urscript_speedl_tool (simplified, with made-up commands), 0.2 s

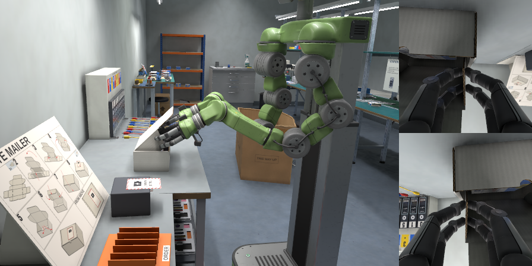R -151 358 1393, -87 49 -4, 3 -3 -100, 0, tips 18 -4 147, 18 10 147, -18 8 146, -18 -6 146. L -141 357 1203, -88 48 -5, 7 2 -100, 0, tips 19 4 146, 18 -10 146, -18 -8 147, -18 6 146. Base. Camera 478, 1 26 97, 100 -3 0

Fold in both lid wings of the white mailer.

right: speedl(in_tool([-0.004, -0.001, -0.011, 0.00, 0.00, 0.00]), a=5)
right: rq_move(255)
right: set_thumb([0.000, -0.025, 0.014])
right: set_index([0.000, 0.031, 0.014])
right: set_middle([0.000, 0.031, 0.021])
right: set_ring([0.000, -0.024, 0.015])
left: speedl(in_tool([0.002, -0.004, 0.000, 0.00, 0.00, 0.00]), a=5)
left: rq_move(255)
left: set_thumb([0.000, 0.000, 0.000])
left: set_index([0.000, 0.000, 0.000])
left: set_middle([0.000, 0.000, 0.000])
left: set_ring([0.000, 0.000, 0.000])
set_base([0.000, 0.000, 0.00])
